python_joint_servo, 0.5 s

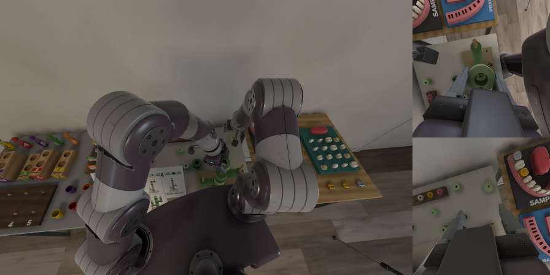R joints 21 -8 65 97 77 -1 -78, 410 -325 288, 40 -16 -90, -35 -94 1, 78. L joints -55 35 -8 121 -136 -30 71, 229 -184 344, -20 -33 -92, -81 58 -3, 56. Torso joints 802. Base. Head -20 57. Camera 7 -26 945, 51 -19 -84, -34 -94 0
right.servo_j([0.363, -0.138, 1.135, 1.699, 1.348, -0.009, -1.359])
right.gripper.move(0.078)
left.servo_j([-0.953, 0.611, -0.143, 2.113, -2.373, -0.530, 1.234])
left.gripper.move(0.056)
torso.move(0.802)
base.move(0.000, 0.000, 0.000)
head.move(-0.351, 0.990)

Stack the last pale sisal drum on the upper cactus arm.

right.servo_j([0.363, -0.138, 1.136, 1.699, 1.348, -0.009, -1.359])
left.servo_j([-0.955, 0.722, -0.057, 2.080, -2.123, -0.423, 0.955])
left.gripper.move(0.046)
base.move(0.000, 0.000, 0.001)
